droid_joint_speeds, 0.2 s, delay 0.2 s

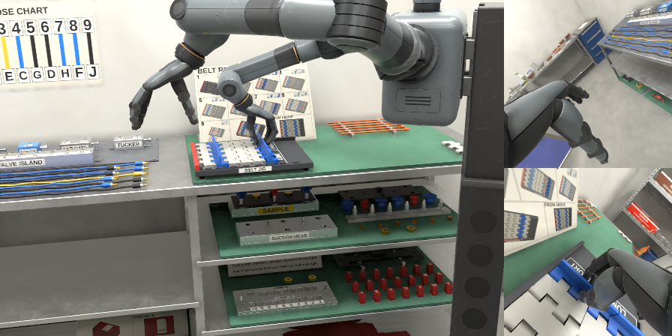R joints 74 41 -88 46 -94 105 -21, 580 -286 71, 0 -2 -100, -78 -63 1, 18, tips 17 29 123, 25 64 124, 6 63 124, -14 61 121. L joints 64 107 -59 105 -97 61 -135, 542 404 303, 0 0 -100, -92 -39 0, 96, tips 17 13 122, 29 -106 123, 6 -107 125, -18 -107 121. Torso joints 714. Base. Camera -87 1515 598, 35 -89 -31, -93 -35 -3

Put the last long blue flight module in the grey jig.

[-0.03, -0.12, 0.06, -0.33, 0.10, 0.07, 0.05, 0.77, 0.000, -0.005, 0.002, 0.000, 0.000, 0.000, 0.000, 0.002, 0.005, 0.000, 0.000, 0.000, 0.00, 0.00, 0.00, 0.00, 0.00, 0.00, 0.00, 0.00, 0.000, 0.000, 0.000, 0.000, 0.000, 0.000, 0.000, 0.000, 0.000, 0.000, 0.000, 0.000, 0.000, 0.000, 0.000, 0.00]
